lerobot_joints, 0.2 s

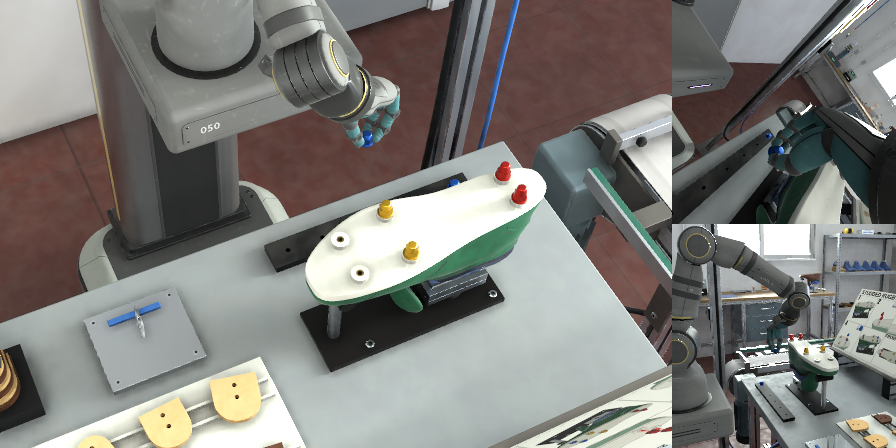R joints 15 6 13 116 36 73 -122, 364 87 202, 1 0 -100, -25 97 0, 8, tips 12 27 104, 20 46 105, 5 48 106. Torso joints 570. Base. Camera 1105 -370 1223, -51 29 -81, 44 90 5
{"j1.pos": 14.5, "j2.pos": 6.3, "j3.pos": 13.0, "j4.pos": 116.2, "j5.pos": 35.7, "j6.pos": 72.7, "j7.pos": -121.6, "grip.pos": 10, "thumb_x.pos": 12.4, "thumb_y.pos": 26.6, "thumb_z.pos": 104.0, "index_x.pos": 19.7, "index_y.pos": 46.3, "index_z.pos": 105.1, "middle_x.pos": 5.5, "middle_y.pos": 48.0, "middle_z.pos": 105.8, "t1.pos": 569.8, "forward.pos": 0.0, "left.pos": 0.0, "turn_left.pos": 0.0}

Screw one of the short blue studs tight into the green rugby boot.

{"j1.pos": 15.0, "j2.pos": 11.3, "j3.pos": 12.7, "j4.pos": 102.2, "j5.pos": 30.7, "j6.pos": 85.4, "j7.pos": -122.9, "grip.pos": 0, "thumb_x.pos": 13.4, "thumb_y.pos": 36.6, "thumb_z.pos": 100.7, "index_x.pos": 18.7, "index_y.pos": 41.5, "index_z.pos": 102.9, "middle_x.pos": 5.0, "middle_y.pos": 40.9, "middle_z.pos": 102.6, "t1.pos": 569.8, "forward.pos": 0.0, "left.pos": 0.0, "turn_left.pos": 0.0}
